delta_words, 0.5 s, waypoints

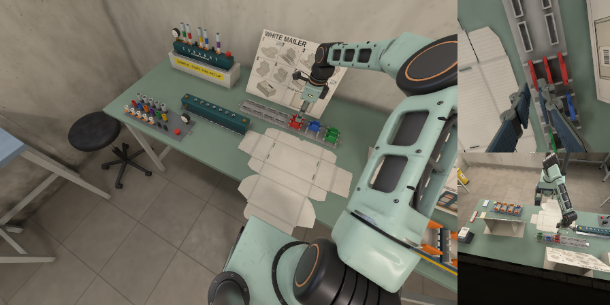R 321 609 552, 0 100 -2, 49 2 87, 15. Base. Camera 701, 0 86 51, 100 0 0

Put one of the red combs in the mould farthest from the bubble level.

R left 2 down 39 away 1 tipaway 1
